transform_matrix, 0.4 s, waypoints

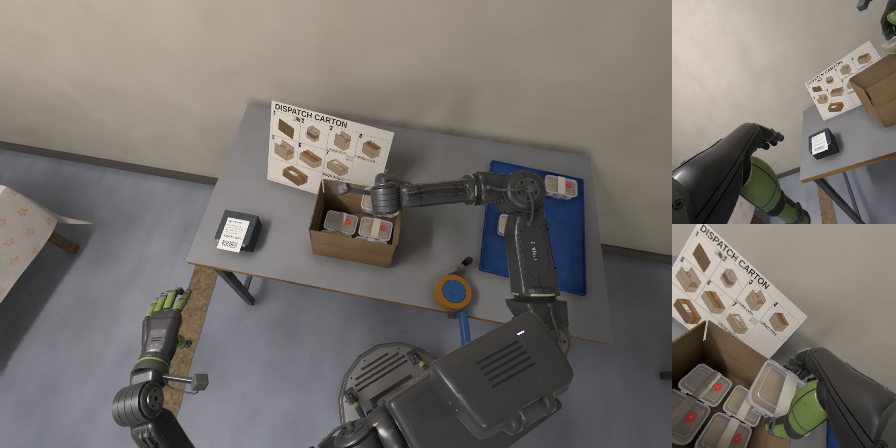R 540 -133 1063, 1 1 -100, 74 -68 0, 69, tips 15 6 125, 21 90 125, 4 90 125, -12 91 122, -28 86 109. L 467 443 1122, 37 -18 -91, -83 38 -42, 96, tips 15 13 123, 21 -105 124, 4 -106 125, -13 -107 122, -28 -104 102. Base. Camera 148 219 1977, 38 -21 -90, -49 -87 0
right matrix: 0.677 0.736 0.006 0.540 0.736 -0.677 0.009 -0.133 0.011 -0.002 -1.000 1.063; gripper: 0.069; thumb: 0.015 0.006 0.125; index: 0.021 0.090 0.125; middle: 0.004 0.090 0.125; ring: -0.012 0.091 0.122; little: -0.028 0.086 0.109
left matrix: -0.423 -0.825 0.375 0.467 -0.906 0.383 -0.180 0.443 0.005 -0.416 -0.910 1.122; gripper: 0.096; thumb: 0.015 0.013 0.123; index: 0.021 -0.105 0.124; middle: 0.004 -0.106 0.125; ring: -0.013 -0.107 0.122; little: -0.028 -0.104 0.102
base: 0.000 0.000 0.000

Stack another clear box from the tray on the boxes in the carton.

right matrix: 0.677 0.736 0.002 0.543 0.736 -0.677 0.008 -0.135 0.007 -0.004 -1.000 0.961; gripper: 0.054; thumb: 0.017 0.028 0.123; index: 0.021 0.077 0.125; middle: 0.004 0.082 0.124; ring: -0.013 0.088 0.122
left matrix: -0.416 -0.829 0.374 0.467 -0.909 0.377 -0.176 0.443 0.005 -0.414 -0.910 1.122; thumb: 0.015 0.012 0.123
